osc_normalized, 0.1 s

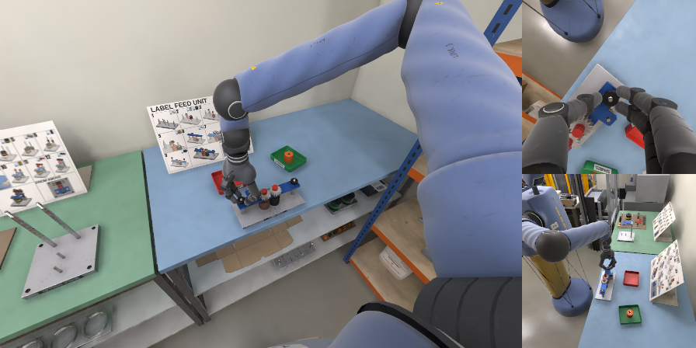R 598 -113 106, -1 0 -100, 72 69 0, 22, tips 0 -23 177, 15 21 178, -15 22 178. Base. Camera 135 -31 674, 68 -23 -70, -32 -95 0

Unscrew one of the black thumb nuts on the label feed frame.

[0.002, -0.001, -0.005, 0.001, 0.003, 0.255, 0.93, 0.000, 0.000, 0.000, 0.000, -0.008, -0.003, 0.000, -0.008, -0.003, 0.000, 0.000, 0.000]
